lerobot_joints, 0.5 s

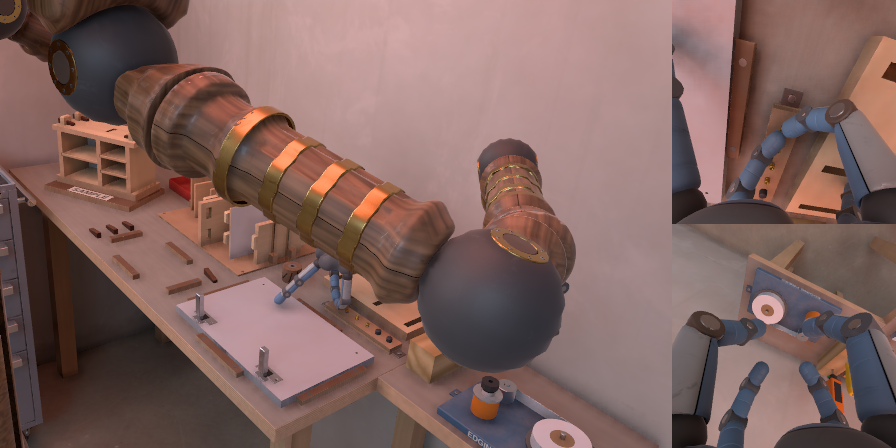R joints 82 78 -98 118 60 -80 -29, 621 -486 292, 28 -13 -95, 37 93 -1, 65, tips 0 -43 179, 43 0 179, 0 43 179, -43 0 179. L joints 16 66 -106 63 73 -66 -66, 736 37 22, 0 0 -100, 50 87 0, 2, tips 0 11 163, 142 0 161, 0 -11 162, -143 0 160. Torso joints 553. Base. Camera -194 -890 822, 63 66 -41, 75 -66 10
{"right_j1.pos": 81.7, "right_j2.pos": 78.3, "right_j3.pos": -98.0, "right_j4.pos": 118.2, "right_j5.pos": 59.6, "right_j6.pos": -80.0, "right_j7.pos": -29.0, "right_grip.pos": 34, "right_thumb_x.pos": 0.0, "right_thumb_y.pos": -42.5, "right_thumb_z.pos": 179.0, "right_index_x.pos": 42.6, "right_index_y.pos": 0.0, "right_index_z.pos": 178.7, "right_middle_x.pos": 0.0, "right_middle_y.pos": 42.6, "right_middle_z.pos": 178.7, "right_ring_x.pos": -42.6, "right_ring_y.pos": 0.0, "right_ring_z.pos": 178.7, "left_j1.pos": 16.2, "left_j2.pos": 65.6, "left_j3.pos": -105.5, "left_j4.pos": 63.0, "left_j5.pos": 73.5, "left_j6.pos": -66.1, "left_j7.pos": -66.0, "left_grip.pos": 1, "left_thumb_x.pos": 0.0, "left_thumb_y.pos": 10.7, "left_thumb_z.pos": 162.6, "left_index_x.pos": 142.3, "left_index_y.pos": 0.0, "left_index_z.pos": 160.8, "left_middle_x.pos": -0.1, "left_middle_y.pos": -10.9, "left_middle_z.pos": 162.4, "left_ring_x.pos": -143.1, "left_ring_y.pos": 0.3, "left_ring_z.pos": 160.2, "t1.pos": 553.0, "forward.pos": 0.0, "left.pos": 0.0, "turn_left.pos": 0.0}

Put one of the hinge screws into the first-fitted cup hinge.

{"right_j1.pos": 81.7, "right_j2.pos": 78.4, "right_j3.pos": -97.9, "right_j4.pos": 118.4, "right_j5.pos": 59.7, "right_j6.pos": -80.1, "right_j7.pos": -28.9, "right_grip.pos": 34, "right_thumb_x.pos": 0.0, "right_thumb_y.pos": -42.3, "right_thumb_z.pos": 179.2, "right_index_x.pos": 42.9, "right_index_y.pos": 0.0, "right_index_z.pos": 178.8, "right_middle_x.pos": 0.0, "right_middle_y.pos": 42.9, "right_middle_z.pos": 178.8, "right_ring_x.pos": -42.9, "right_ring_y.pos": 0.0, "right_ring_z.pos": 178.8, "left_j1.pos": 19.6, "left_j2.pos": 68.6, "left_j3.pos": -107.0, "left_j4.pos": 69.1, "left_j5.pos": 73.5, "left_j6.pos": -66.5, "left_j7.pos": -65.9, "left_grip.pos": 0, "left_thumb_x.pos": 0.0, "left_thumb_y.pos": 8.7, "left_thumb_z.pos": 161.6, "left_index_x.pos": 135.1, "left_index_y.pos": 0.0, "left_index_z.pos": 166.7, "left_middle_x.pos": -0.1, "left_middle_y.pos": -9.6, "left_middle_z.pos": 161.7, "left_ring_x.pos": -134.7, "left_ring_y.pos": 0.3, "left_ring_z.pos": 166.2, "t1.pos": 551.8, "forward.pos": 0.0, "left.pos": -0.1, "turn_left.pos": 0.0}
